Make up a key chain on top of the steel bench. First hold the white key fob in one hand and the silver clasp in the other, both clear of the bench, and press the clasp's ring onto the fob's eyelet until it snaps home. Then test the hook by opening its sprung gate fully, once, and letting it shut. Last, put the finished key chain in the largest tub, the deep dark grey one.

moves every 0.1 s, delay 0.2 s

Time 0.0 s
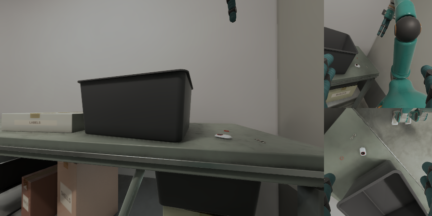C499 R541427322501600500424501436126t500425646i512574647m488574647e502406270 L447425251579507561558458430126t500575645i512426647m488426647e381491199

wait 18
R500502501500499500500t500501500i500499500m500499500
R502512503500496499500t500509500i500491500m500491500
R504524506500491497500t500512500i500488500m500488500
R505535510500487496500t500511499i500489499m500489499e483515507
R506542512500484496500t500508499i500490499m500490499e481518510
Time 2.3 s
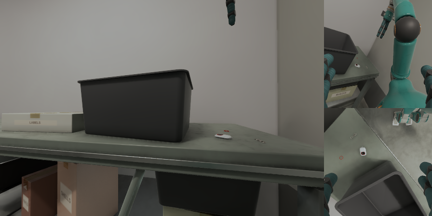C499 R542430323502600500426501432120t500431646i512568647m488568647e501406270 L447425251579507561558458430126t500575645i512426647m488426647e381491199

R506543512499482496500t500506500i500489500m500489500e482520513
R506541511499482496500t500506500i500488500m500488500e485518512
R507539511499482497500t500506500i500488499m500488499e489515511
R506536511499482498500t500507500i500488494m500488494e491515513
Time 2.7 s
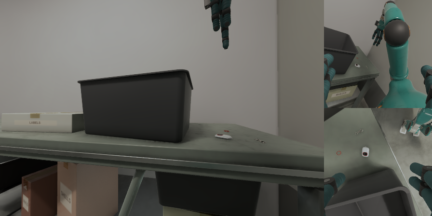C499 R545448328507600500445504416095t500442646i512554647m488554647e494413274 L447425251579507561558458430126t500575645i512426647m488426647e381491199

R506535510498482498500t500508500i500489490m500489490e492514513
R506532510498482498500t500509499i500494493m500494493e496509510
R506531509499482499500t500509496i500498496m500498496e495511511
R506530509499482500500t500509492e495513514
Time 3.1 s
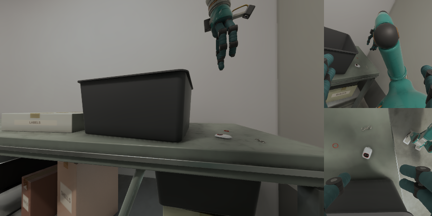C499 R547463332510599500470503405070t500451646i512538639m488538639e490419280 L447425251579507561558458430126t500575645i512426647m488426647e381491199

R505528509499482500500t500506497i500498499m500498499e501506512
R505527509498482501500t500507503i500493498m500493498
R505525508498482501500t500500499i500500499m500500499
R505524508499482501500t500502497i500499500m500499500
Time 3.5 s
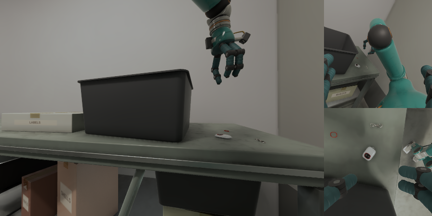C499 R550476336510599500497501400058t500461640i512536637m488536637e489423285 L447425251579507561558458430126t500575645i512426647m488426647e381491199

R505524508499482501500t500507495i500497500m500497500
R505523508499482502500t500500496i500502501m500502501
R504521508499482502500
R504520507499482502500
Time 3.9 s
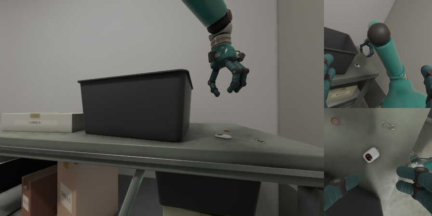C499 R552487340508600500524498403049t500466638i512533636m488533636e492422289 L447425251579507561558458430126t500575645i512426647m488426647e381491199

R504520507499482502500i500502500m500502500
R505519507499482503500
R505518507500482503500
R504517507500482503500e516491509
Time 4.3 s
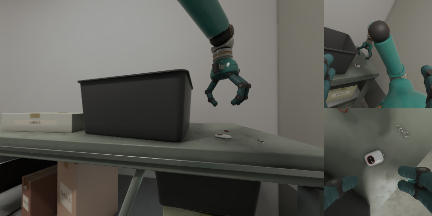C499 R553496343505600500549498413056t500463636i512536637m488536637e496421294 L447425251579507561558458430126t500575645i512426647m488426647e381491199

R503513505500486503500
R502509503500490502500
R501505502
R500502501500498500500
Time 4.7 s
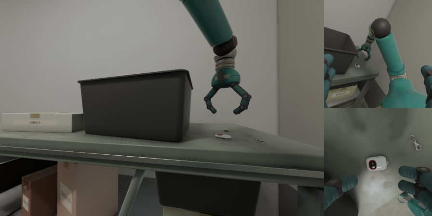C499 R555502346500600500568500427057t500463636i512536637m488536637e503418298 L447425251579507561558458430126t500575645i512426647m488426647e381491199

hold
hold
R499512500t500502497i500498497m500498497
R498524500500499500500t500503499i500498500m500498500
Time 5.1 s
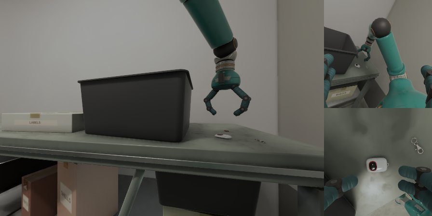C499 R555503346500600500571500429057t500463636i512536637m488536637e504417299 L447425251579507561558458430126t500575645i512426647m488426647e381491199

R498530500t500501498i500499498m500499498
R498527500500499500500t500502500i500498500m500498500
R499517499t500505499i500496499m500496499
Rt500499499i500500499m500500499
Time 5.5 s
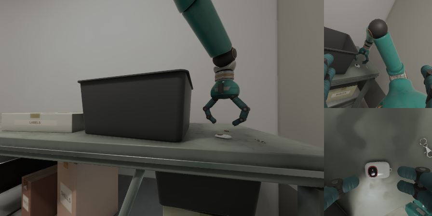C499 R554513346500600500571500430052t500465634i512534635m488534635e504420302 L447425251579507561558458430126t500575645i512426647m488426647e381491199

hold
hold
R499506500
R498512499
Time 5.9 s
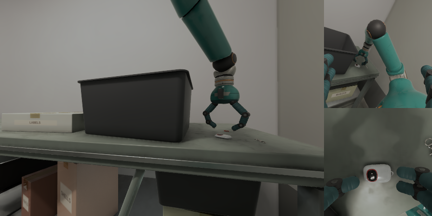C499 R554516346500600500572500430051t500465633i512534634m488534634e504422304 L447425251579507561558459430126t500575645i512426647m488426647e381491199

R497514497
R497511497
R498508498
R500506500t500502498i500499498m500499498
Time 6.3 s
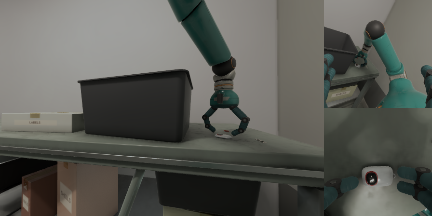C499 R553520345500600500572500430053t500464633i512534634m488534634e504423305 L447425251579507561558458430126t500575645i512426647m488426647e381491199

R501506500t500502500i500499500m500499500
R500507500t500501499i500499498m500499498
R500505500t500502500i500498499m500498499
Rt500505499i500496499m500496499
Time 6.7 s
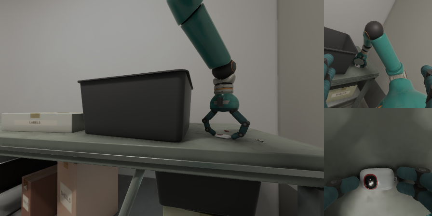C499 R553523345500600500572500430050t500466632i512533633m488533633e504424306 L447425251579507561558458430126t500575645i512426647m488426647e381491199

Rt500505499i500496499m500496499
Rt500503499
Rt500500499i500499499m500499499
R499501500t500503499i500498499m500497499
Rt500504499i500497499
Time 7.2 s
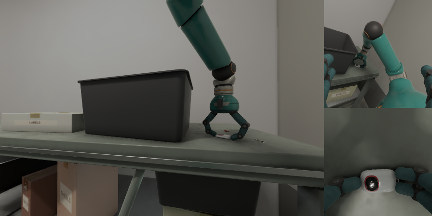C499 R553524345500600500572500430045t500469631i512530632m488531632e504425307 L447425251579507561558458430126t500575645i512426647m488426647e381491199

Rt500505497i500496498m500495498
R500501500t500507497i500493498m500493498
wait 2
R500497500i500495499
R500492500
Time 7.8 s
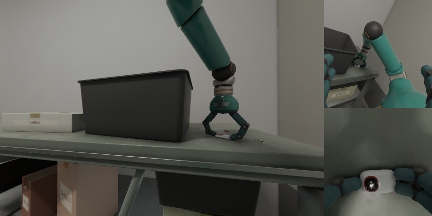C499 R553524345500600500572500430043t500470630i512529631m488530631e504425307 L447425251579507561558458430126t500575645i512426647m488426647e381491199

R500486500
R499484500
R500489500
hold
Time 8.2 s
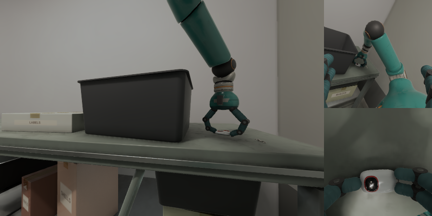C499 R553520345500600500572500430043t500470630i512529631m488530631e503424305 L447425251579507561558458430126t500575645i512426647m488426647e381491199

R500500500
hold
R500499501 L500500500498500499500t500496500i500504500m500504500
R503491505500501500500 L500500500489499491500t500488500i500512500m500512500
R507482510500502501500 L500500500479498483500t500488500i500512500m500512500
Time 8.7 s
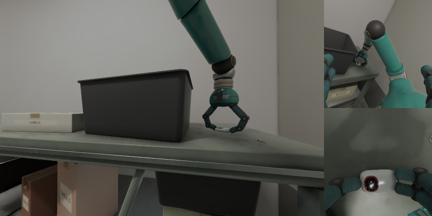C499 R553518345500600500572500430043t500470630i512529631m488530631e503423304 L447425251579507561558458430126t500575645i512426647m488426647e381491199

R510473516501503502500 L500500500469497476500t500490500i500511500m500511500
R512467519501503502500 L500500500463497471500t500493500i500511500m500511500
R510464520500502502500 L500500500461496468500t500495500i500511500m500511500
R508463520500502503500 L500500500460496468500t500495500i500511500m500511500
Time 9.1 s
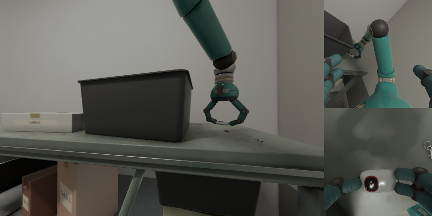C499 R555511349498600500570501428043t500470630i512529631m488530631e506421304 L447425251579508561547429448106t500562646i512439647m488439647e379488193

R505462519500502504500 L500500500460497468500t500494500i500511498m500511498
R502461518500501504500 L501500500460496468500t500492499i500511493m500511493
R497461517500500505500 L500500500461496469500t500491500i500512488m500512488
R493461515500500506500e512493501 L500500499461496469500t500491498i500511486m500511486
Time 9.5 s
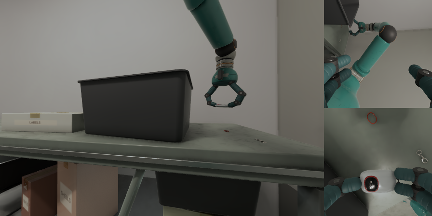C499 R559495357494600501567504426043t500470630i512529631m488530631e512417306 L447425251579508561507400503085t500555646i512453646m488453646e378483181

R489462513500499507500e508498503 L500500500461497468500t500491494i500504493m500504493
R484463511500498508500 L500500500461497469500t500491491i500503496m500503496
R479466508499498508500 L500501501464497471500t500490488i500501498m500501498
R476466505499498509500 L500499501469497475500t500496493
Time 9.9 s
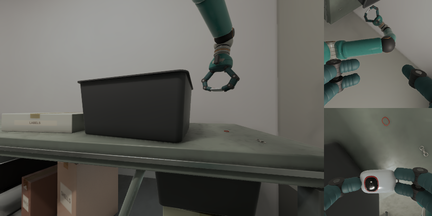C499 R556478364486599501567510426043t500470630i512529631m488530631e517415306 L447425251579507561463426557059t500544643i512467633m488467633e379475168

R473469503499497509500 L499501511480499481500t500498495
R470471502499496509500 L498501524490500486500t500499497
R467475501499496509500 L498503537494502487500t500498500i500501500m500501500
R465477498498495510500 L498503545494503485500t500497502i500503499m500503499
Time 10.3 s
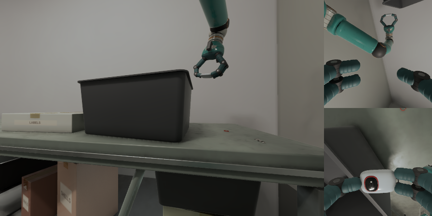C499 R546463366474597499568517429043t500470630i512529631m488530631e521411305 L447425253579506561442475578049t500535632i512469631m488469631e380468162

R464479496498495510500 L499504547494503484500t500499499i500499500m500499500
R464480495498495510500 L500505546494503484500t500499497i500499500m500499500
R463482494498495509500 L500505546493504484500
R462483493498495509500 L499505546493504483500t500500499
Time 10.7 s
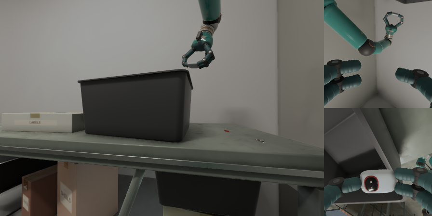C499 R531453366461592495570525433043t500470630i512529631m488530631e522409302 L446426270582494558442496581046t500533632i512470630m488470630e378472179

R461484492498495509500 L500506545493504484500
R461486491498495509500 L501507544493505484500
R462488491498495509500 L501506543493506484500
R461489491497495509500 L501507544493506484500
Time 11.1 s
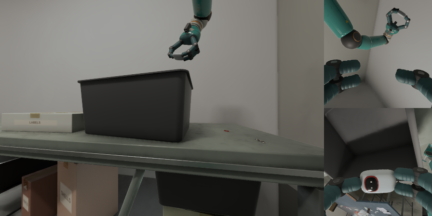C499 R514445363450586489571533437043t500470630i512529631m488530631e520408299 L447428290582480553450518584046t500532629i512469630m488469630e379480199

R461489491497495509500 L502508543493507485500
R461490490497495509500 L503508542493507485500
R460491489497495509500 L503508542493508485500
R460492489498496508500e495499495 L504509542494508485500
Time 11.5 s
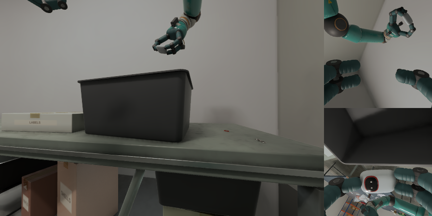C499 R497440359441578482571540441043t500470630i512529631m488530631e518408298 L448431309581467548465538586046t500532629i512469630m488469630e386488217

R461492489498496508500 L504510541494509486500
R461492488497495509500 L505510540493509486500
R461493489497495509500 L505510540493510486500
R461495489497495508500 L505510539494510487500
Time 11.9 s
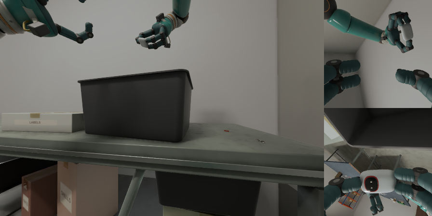C499 R479436354433570475569546445043t500470630i512529631m488530631e515408295 L449434327579454541486552585047t500532629i512469630m488469630e399493235

R468495491498496506500 L505509532495508489500
R478497493498498505500 L503507523496505492500
R489498496499499503500 L501504512498503496500
hold
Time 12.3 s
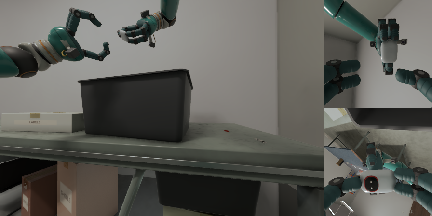C499 R463433349428561467568552448043t500470630i512529631m488530631e511410295 L452438342575443534509559580047t500532629i512469630m488469630e415489249

R500500500
hold
hold
hold
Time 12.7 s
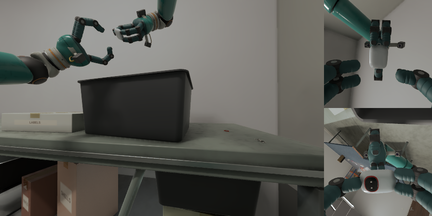C499 R460433348427559466567553448043t500470630i512529631m488530631e511410295 L452439345573441533513560579047t500532629i512469630m488469630e420487253

L504497502
L509494504
L514491506
L515489506
L512490505
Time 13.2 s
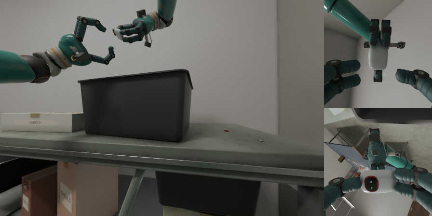C499 R460433348427559466567553448043t500470630i512529631m488530631e511410295 L454438346573441533513560579047t500532629i512469630m488469630e421486253

L509493504
hold
L501499501
hold
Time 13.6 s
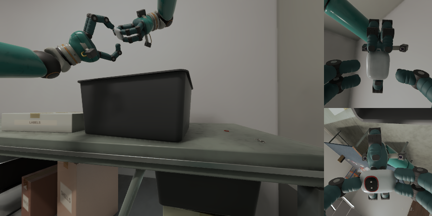C499 R460433348427559466567553448043t500470630i512529631m488530631e511410295 L459434348574441533513560579047t500532629i512469630m488469630e424483256

L500500500
L501500500t500497500i500503500m500503500
L503498501t500499500i500502500m500502500
L505496502t500493498i500507499m500507499
L506495503t500497500i500502500m500502500
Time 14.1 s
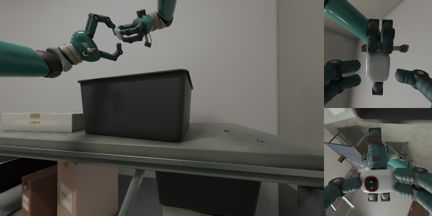C499 R460433348427559466567553448043t500470630i512529631m488530631e511410295 L460434348573441534513560579044t500531630i512470630m488470630e424483256

L505496502t500493498i500504499m500504499
Lt500502501i500499501m500499501
hold
hold
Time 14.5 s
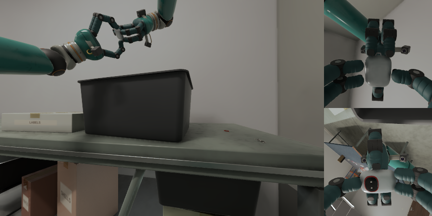C499 R460433348427559466567553448043t500470630i512529631m488530631e511410295 L462432349574441534513560579034t500526628i512474630m488474630e426482257

Lt500496500i500504500m500504500
Lt500494500i500505500m500505500
Li500505500m500505500
Lt500502500i500500499m500502500
Lt500499498i500503498m500503498
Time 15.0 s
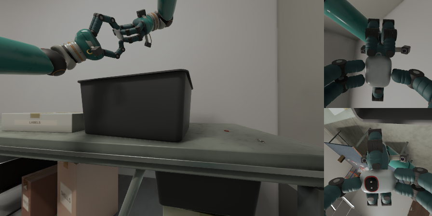C499 R460433348427559466567553448043t500470630i512529631m488530631e511410295 L462432349573441534513560579033t500526629i512475631m488476631e426482257

Lt500494496i500506497m500505497
Lt500490496i500508497m500507497
Lt500492498
Lt500494499i500505499m500505499
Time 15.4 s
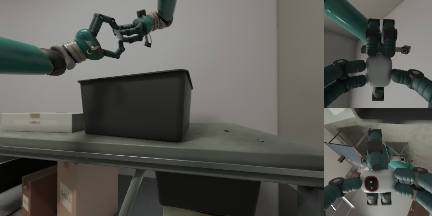C499 R460433348427559466567553448043t500470630i512529631m488529631e511410295 L462432349573441534513560579031t500525628i512477630m488477630e426482257

Lt500497500i500503500m500503500
Lt500498499m500502500
Rt500505499m500495499
Rt500502500i500498500m500498500
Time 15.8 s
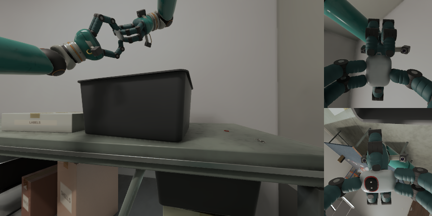C499 R460433348427559466567553448043t500470630i512529631m488529631e511410295 L462432349573441534513561579030t500524629i512477630m488477631e426482257

Rt500499500i500501500m500501500
Rt500498500i500502500m500502500
Rt500497501i500504501m500503501
Rt500497501i500504502m500504502
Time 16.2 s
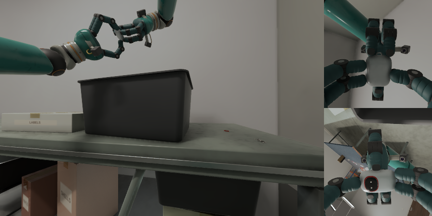C499 R460433348427559466567553448045t500468630i512530631m488531631e511410295 L462432349573441534513561579030t500525629i512477631m488477631e426482257

Rt500497501i500503502m500503502 Lt500496499i500504499m500504499
Rt500499501
R501499501 Lt500494498i500505499m500505498
R503497502t500500501
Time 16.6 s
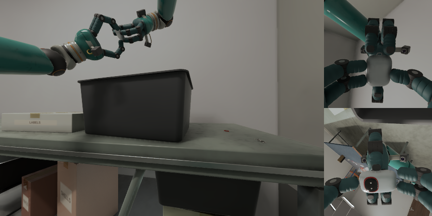C499 R460433348427559466567553448052t500465631i512534633m488534633e511410295 L462432349573441534513560579030t500525630i512478630m488478631e426482257

R507496503 Lt500492497m500506498
R514493506501500499500 Lt500492496i500506498
R522491508501500498500
R533498509503501495500 Lt500491496i500507498m500507498
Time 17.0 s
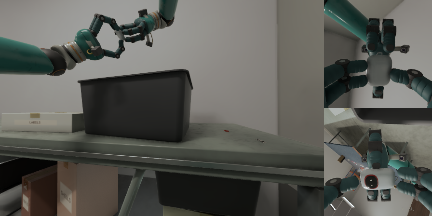C499 R462431349427559466567553448052t500465632i512534633m488534633e512410296 L462432349573441534513560579029t500525630i512478631m488479630e426482257

R542508509506502491500 Lt500490495
R546513508507502489500
R546515507506501489500 Lt500489494i500507497m500507497
R546517506506501489500
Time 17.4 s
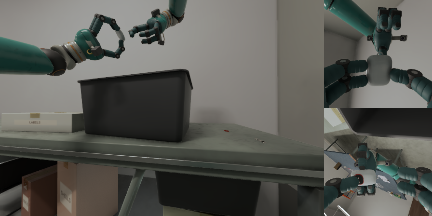C499 R478432353432568471571549449052t500465632i512534633m488534633e516408297 L462432349573441534513560579029t500525630i512479631m488479631e426482257

R546518505506501489500 L500500501
R545518504506501489500e503496496
R545519503506501489500e503496497
R544520502506500489500e501498497
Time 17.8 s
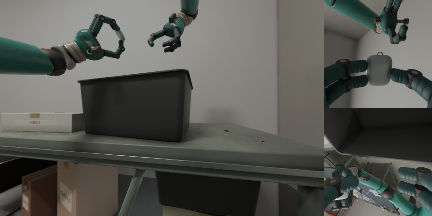C499 R498440356444580479577542452052t500465632i512534633m488534633e517407296 L462432349574441534513560579029t500525630i512479630m488479630e426481257

R544522500505499489500e499499498
R543523499505499489500e498500498
R543524497505499489500e497500498
R542526496504499489500e497501498
